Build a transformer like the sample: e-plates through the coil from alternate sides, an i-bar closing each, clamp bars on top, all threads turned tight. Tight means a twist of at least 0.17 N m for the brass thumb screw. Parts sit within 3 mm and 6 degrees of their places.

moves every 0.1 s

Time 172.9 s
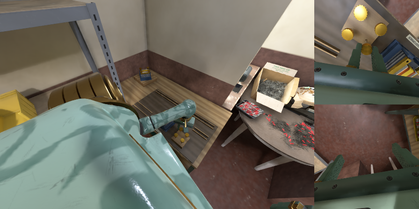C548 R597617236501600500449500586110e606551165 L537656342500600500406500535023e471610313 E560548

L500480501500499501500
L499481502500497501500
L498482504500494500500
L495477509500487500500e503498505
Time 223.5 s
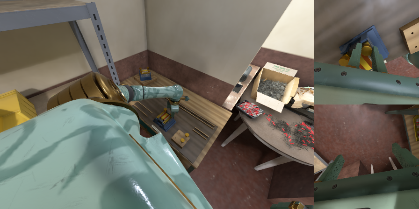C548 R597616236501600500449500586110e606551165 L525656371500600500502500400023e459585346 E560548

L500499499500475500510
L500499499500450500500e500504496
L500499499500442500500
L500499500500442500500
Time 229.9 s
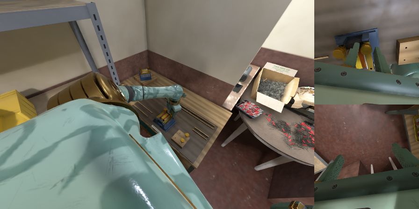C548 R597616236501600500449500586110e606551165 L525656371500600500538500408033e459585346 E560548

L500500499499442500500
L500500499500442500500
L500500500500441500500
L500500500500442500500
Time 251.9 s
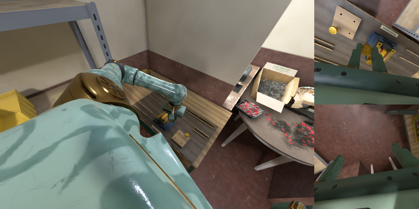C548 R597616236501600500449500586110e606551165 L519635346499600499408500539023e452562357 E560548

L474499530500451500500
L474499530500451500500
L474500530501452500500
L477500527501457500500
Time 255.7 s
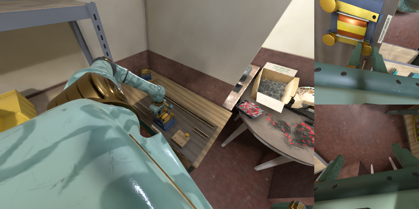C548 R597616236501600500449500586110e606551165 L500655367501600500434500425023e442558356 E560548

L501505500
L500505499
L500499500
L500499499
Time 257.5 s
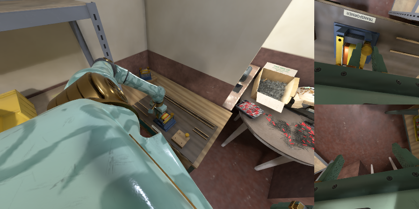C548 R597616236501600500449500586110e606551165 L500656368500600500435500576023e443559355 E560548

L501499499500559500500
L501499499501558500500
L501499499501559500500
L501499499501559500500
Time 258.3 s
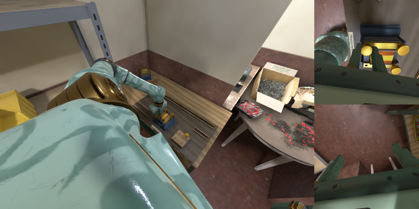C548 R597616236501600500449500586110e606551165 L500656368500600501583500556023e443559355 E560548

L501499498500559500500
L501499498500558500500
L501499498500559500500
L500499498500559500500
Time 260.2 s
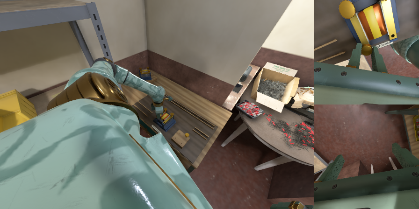C548 R597616236501600500449500586110e606551165 L500656368501600500518500402023e443558355 E560548

L500499499500496500510
L500499499500475500500
L500499499500453500500
L499499500500444500500
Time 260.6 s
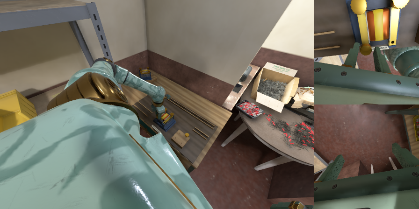C548 R597616236501600500449500586110e606551165 L500656368501600500553500415033e443559356 E560548

L499500500500442500500
L499500500500441500500
L500499499500441500500
L500499499500442500500
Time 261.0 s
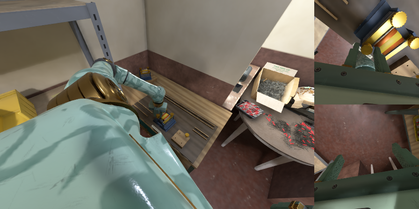C548 R597616236501600500449500586110e606551165 L500656368500600501597500477033e443559355 E560548

L500500500500442500500
L500500500500441500500
L500500500500442499500
L500500499500442499500
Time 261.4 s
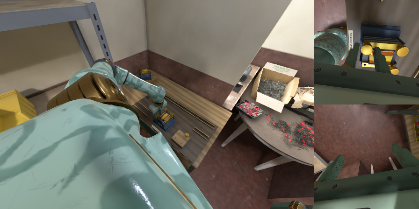C548 R597616236501600500449500586110e606551165 L500656367500600501571499570033e442559355 E560548

L500499499499442500500
L500499500499442500500
L500500500500442500500
L500500500500442500500
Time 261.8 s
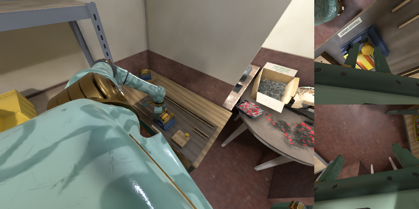C548 R597616236501600500449500586110e606551165 L500656367500600500490500599033e442560355 E560548

L499499500500442500500
L499499500500441500500
L500500499500441499500
L500500499500442499500
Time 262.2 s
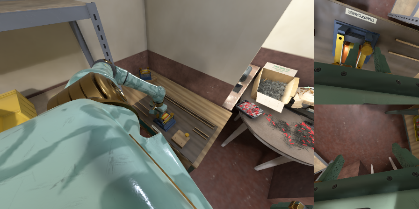C548 R597616236501600500449500586110e606551165 L500656367500600500416500554033e442560355 E560548

L500499500500442500500
L500499500500441500500e501498501
L500500500500442499500
L500500500500442499500
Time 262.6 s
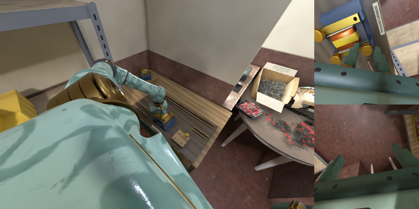C548 R597616236501600500449500586110e606551165 L500656367500600500402500478033e442559355 E560548

L499500499500447500500
L500500499500467500500
L500500500500493500467
L500499500500523500500
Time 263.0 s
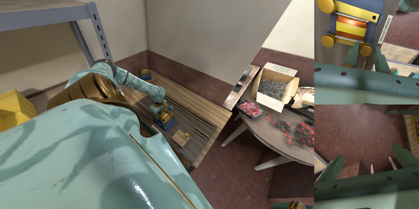C548 R597616236501600500449500586110e606551165 L500656367500600500433500426033e442560355 E560548

L500499500500547500500
L500499499500557500500
L500499499500558500500
L500499500500558501500
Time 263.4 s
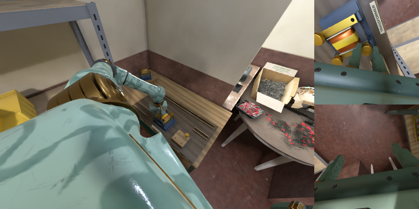C548 R597616236501600500449500586110e606551165 L500656367500600500401500486023e442560355 E560548

L500499500500559501500
L500499500500559501500
L501499500500558501500
L501499499501558500500
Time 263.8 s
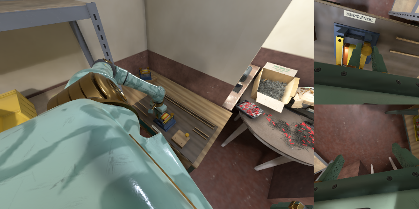C548 R597616236501600500449500586110e606551165 L500656367500600499435500576023e443560355 E560548

L501499499501559500500
L501499499501558500500
L501499499501558500500
L501499499501558500500
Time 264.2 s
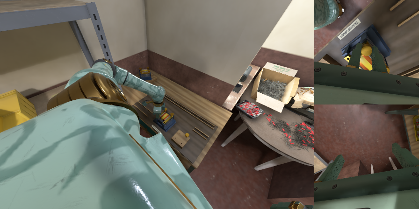C548 R597616236501600500449500586110e606551164 L500656368500600500519500598023e442559355 E560548

L501499498501559500500
L501499498501558500500
L501499498500558500500
L501499498500558500500
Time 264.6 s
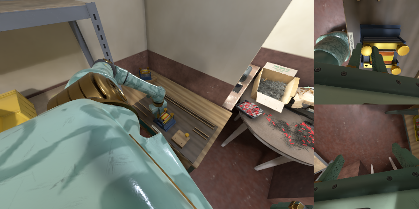C548 R597616236501600500449500586110e606551165 L500656368500600501589500546023e443560355 E560548

L501499498500558500500
L501499498500559500500
L500499497500559500500
L500499497500558500500
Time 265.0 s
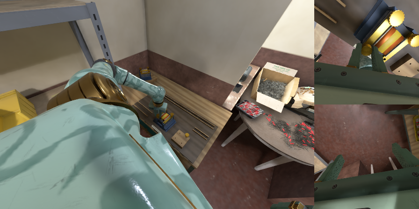C548 R597616236501600500449500586110e606551165 L500656368500600501592500460023e442559355 E560548

L500499498500558501500
L500499498500559501500
L500499498500555501500
L499498498500533500500
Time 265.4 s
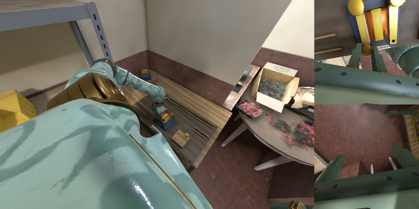C548 R597616236501600500449500586110e606551165 L500656368501600501537500407023e443559355 E560548

L499498498500511500500
hold
hold
L500499499500500500500
hold
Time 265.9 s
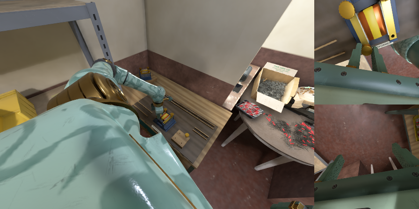C548 R597616236501600500449500586110e606551164 L500656368501600500518500402023e442559355 E560548

hold
hold
L500499500500500500500
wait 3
L499499499500474500510
L499499499500449500500
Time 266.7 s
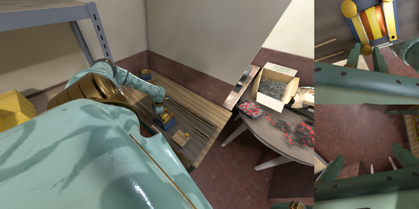C548 R597616236501600500449500586110e606551165 L500656368501600501533500406033e442559355 E560548

L499499499500442500500
L500499499499442500500
L500500499499442500500
L500500500500442500500
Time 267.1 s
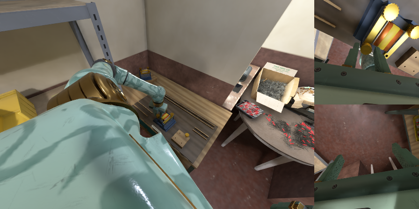C548 R597616236501600500449500586110e606551165 L500656367500600500594500466033e442560355 E560548

L499500500500441500500
L499500499500442500500
L500499500500442500500
L500499500500442500500
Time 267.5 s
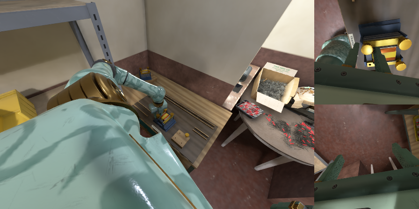C548 R597616236501600500449500586110e606551165 L500656368500600501585500553033e442560355 E560548

L500500500500442500500
L500500499500442500500
L500500499500442500500
L500499500500442499500
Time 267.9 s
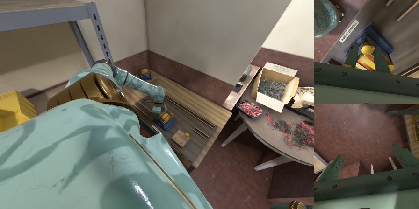C548 R597616236501600500449500586110e606551165 L500656367500600501511499599033e442560355 E560548

L500499500500442499500
L499500500499442500500
L500500499499442500500
L500499500500441500500
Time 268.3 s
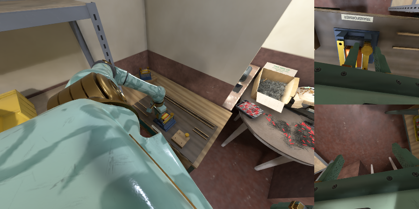C548 R597616236501600500449500586110e606551165 L500656367500600500430500571033e442561354 E560548

L500499500500442500500
L500500500500443500500
L500500500500442499500
L499500500500442499500
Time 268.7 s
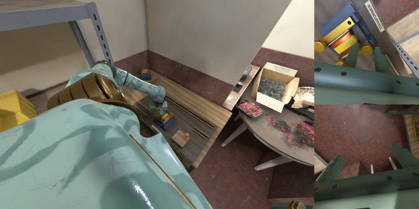C548 R597616236501600500449500586110e606551165 L500656367500600500401500490033e442561354 E560548

L499499500500442500500
L500499499500445500500
L500500499500467500500
L500500500500493500467
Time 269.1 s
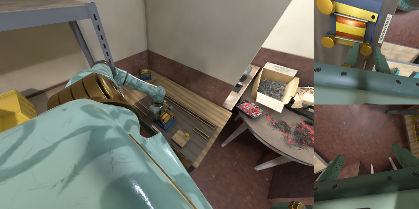C548 R597616236501600500449500586110e606551165 L500656367500600500431500428033e441561354 E560548

L500499500500523500500
L500499500500547500500e502496502
L500499499500557500500
L500499500500558500500
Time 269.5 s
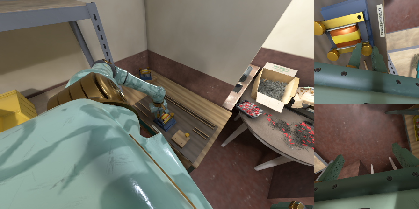C548 R597616236501600500449500586110e606551165 L500656367500600500407500464023e442560355 E560548

L500499500500559500500
L500499500500559500500
L500499500501558500500
L501499500501558500500
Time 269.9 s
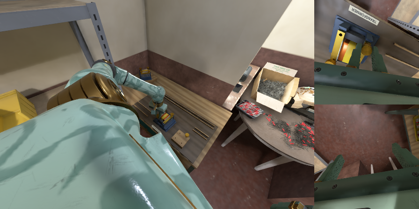C548 R597616236501600500449500586110e606551165 L500656367500600500420500560023e442560355 E560548

L501499499500558501500
L501499499501558501500
L501499499501559500500
L501499499500558500500
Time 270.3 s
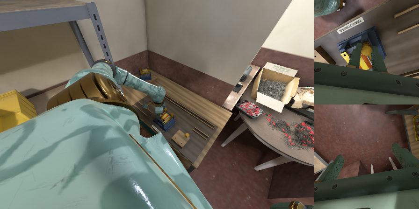C548 R597616236501600500449500586110e606551165 L500656368500600500497500600023e442560355 E560548

L501499499500558500500
L501499498500558500500
L501499498500559500500
L501499498500559500500
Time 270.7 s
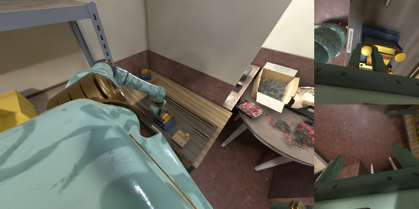C548 R597616236501600500449500586110e606551164 L500656368500600500576500565023e442560355 E560548

L501499498500558500500
L501499498500558500500
L501499498500559500500
L500499498500558500500
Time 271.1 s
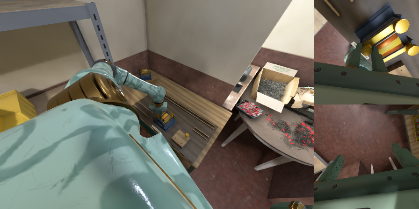C548 R597616236501600500449500586110e606551165 L500656368500600501598500481023e442560355 E560548

L500499498500558500500
L500499498500559500500
L500499498500559500500
L500499498500554501500
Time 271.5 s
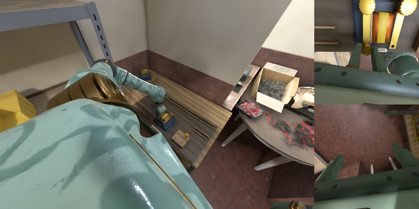C548 R597616236501600500449500586110e606551165 L500656368501600500546500411023e442560355 E560548

L500499498500533501500
L499499498500512500500
hold
hold
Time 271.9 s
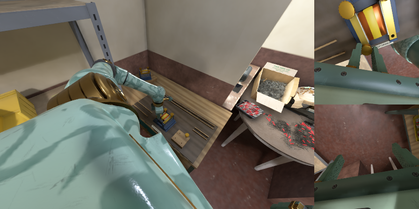C548 R597616236501600500449500586110e606551165 L500656368501600500518500402023e442560355 E560548

L499499498500474500510
L499499499500449500500
L499499499500441500500
L500499500500441500500
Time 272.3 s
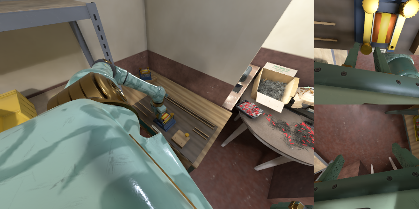C548 R597616236501600500449500586110e606551165 L500656368500600500570500429033e442560355 E560548

L500499500500442500500
L500500499500442500500
L500500499500442500500
L500500500500442500500
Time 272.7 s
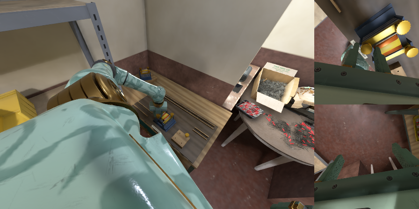C548 R597616236501600500449500586110e606551165 L500656367500600501599500510033e442560355 E560548

L499500500500442500500
L499500500500442500500
L500499500500442499500
L500499499500442499500
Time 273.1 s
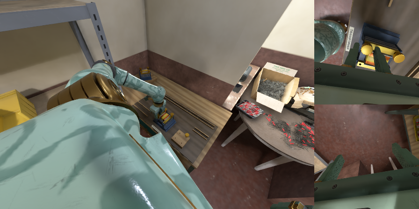C548 R597616236501600500449500586110e606551165 L500656368500600501554499584033e442560355 E560548

L500499499500442500500
L500500500499441500500
L500500500499441500500e501498501
L500500500500442500500
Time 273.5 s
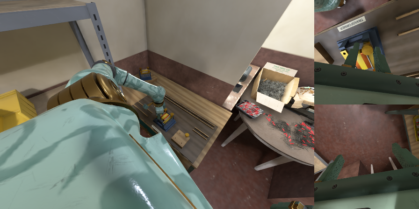C548 R597616236501600500449500586110e606551165 L500656367500600500479500598033e442560355 E560548

L500499500500442500500
L500499499500442499500
L499500500500441500500
L499500500500442500500
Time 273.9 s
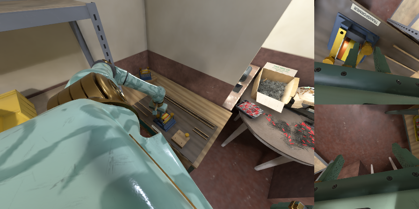C548 R597616236501600500449500586110e606551165 L500656368500600500406500534033e442560355 E560548

L500500500500442499500
L500499500500442499500
L500499499500442500500
L500500499500446500500
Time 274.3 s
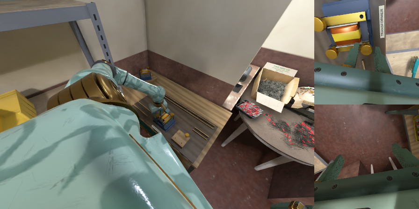C548 R597616236501600500449500586110e606551165 L500656367500600500415500448033e442560354 E560548

L500500500500466500500
L500499500500493500467
L500499500500524500500
L500500500500547500500
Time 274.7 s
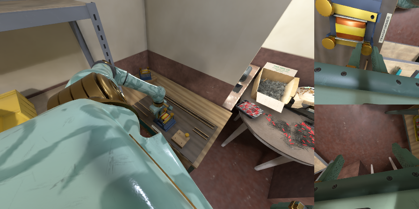C548 R597616236501600500449500586110e606551165 L500656367500600500428500430023e442561354 E560548

L499500500500557500500
L500500500500558500500
L500500500500558500500
L500500500500559500500
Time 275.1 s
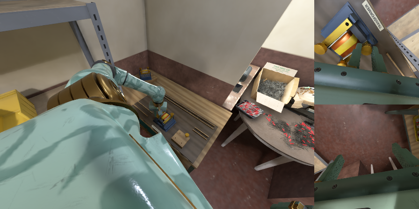C548 R597616236501600500449500586110e606551165 L500656367500600500402500519023e442560355 E560548

L500500500500558501500
L501500500500558501500
L501500500501558500500
L501500500501558500500
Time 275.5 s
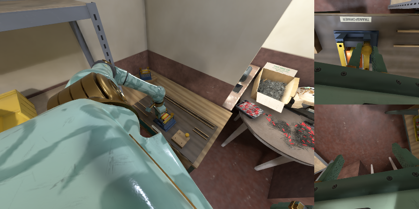C548 R597616236501600500449500586110e606551165 L500656368500600500454500589023e442560354 E560548

L501500499501558500500
L501500499501559500500
L501499499501559500500
L501499498500558500500
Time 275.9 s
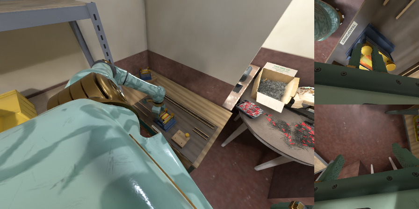C548 R597616236501600500449500586110e606551165 L500656368500600500541500591023e442560354 E560548

L501499498500558500500
L501499498500558500500
L501499498500558500500
L501499498500558500500
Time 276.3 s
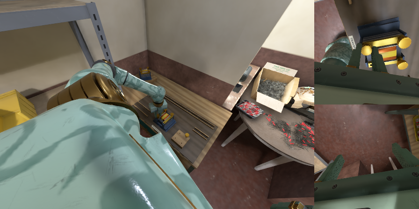C548 R597616236501600500449500586110e606551165 L500656368500600501597500525023e442560354 E560548

L501499497500558500500
L500499497500559500500
L500499497500559500500
L500499498500558501500
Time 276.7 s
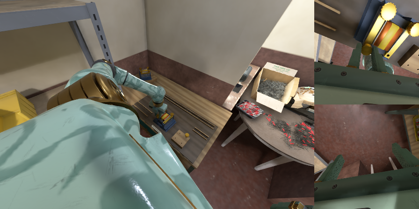C548 R597616236501600500449500586110e606551164 L500656368501600501586500449023e442560354 E560548

L500499498500558501500
L499499498500554501500
L499499498500534501500
hold
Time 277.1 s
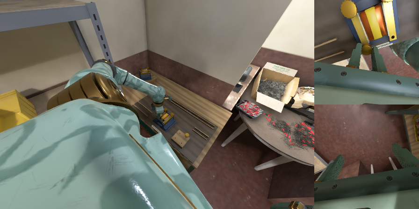C548 R597616236501600500449500586110e606551165 L500656368501600500522500403023e442560355 E560548

hold
L499499498500500500500
hold
hold
L499499499500476500510
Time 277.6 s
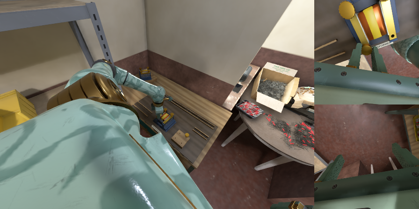C548 R597616236501600500449500586110e606551165 L500656368501600500523500403023e442560355 E560548

L499499499500451500500
L499499498500443500500
L499500499500444500500
L500500500499444500500
